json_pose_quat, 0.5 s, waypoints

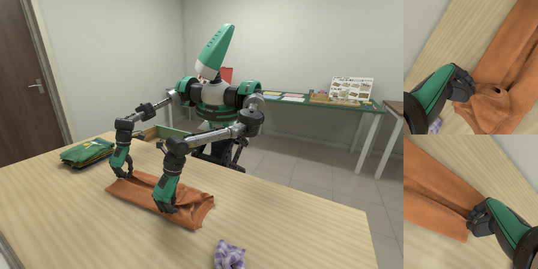R 632 -128 811, -35 -1 -94, 94 4 -35, 0, tips 15 43 122, 21 57 125, 4 55 124, -12 52 121, -28 55 109. L 679 159 819, -35 12 -93, -88 29 37, 0, tips 16 -43 122, 21 -58 125, 4 -55 124, -13 -52 122, -27 -54 110. Base. Camera 1050 518 1286, -78 -49 -38, -53 85 -1
{"right": {"position": [0.632, -0.128, 0.811], "rotation": [0.125, -0.680, -0.711, 0.127], "gripper": 0.000, "thumb": [0.015, 0.043, 0.122], "index": [0.021, 0.057, 0.125], "middle": [0.004, 0.055, 0.124], "ring": [-0.012, 0.052, 0.121], "little": [-0.028, 0.055, 0.109]}, "left": {"position": [0.679, 0.159, 0.819], "rotation": [0.111, 0.577, -0.794, -0.153], "gripper": 0.000, "thumb": [0.016, -0.043, 0.122], "index": [0.021, -0.058, 0.125], "middle": [0.004, -0.055, 0.124], "ring": [-0.013, -0.052, 0.122], "little": [-0.027, -0.054, 0.110]}, "base": [0.000, 0.000, 0.000]}

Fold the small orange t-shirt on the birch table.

{"right": {"position": [0.633, -0.127, 0.811], "rotation": [0.124, -0.680, -0.711, 0.127], "thumb": [0.016, 0.053, 0.118], "index": [0.020, 0.050, 0.122], "middle": [0.004, 0.053, 0.123]}, "left": {"position": [0.681, 0.158, 0.818], "rotation": [0.110, 0.578, -0.794, -0.154], "thumb": [0.017, -0.053, 0.119], "index": [0.021, -0.049, 0.122], "middle": [0.004, -0.053, 0.123]}}
